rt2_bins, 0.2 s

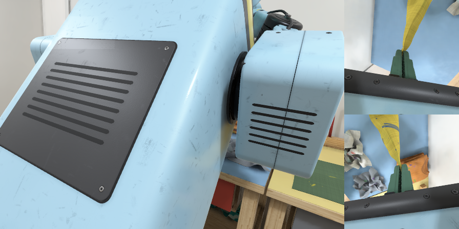R 576 56 1111, 32 1 -95, 95 1 32, 3. L 577 290 1113, 31 0 -95, -95 -1 -31, 2. Base. Camera -292 -253 1058, 85 48 -23, 51 -86 9

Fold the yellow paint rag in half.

0 128 128 128 128 128 128 241 128 128 128 128 128 128 255 124 149 128
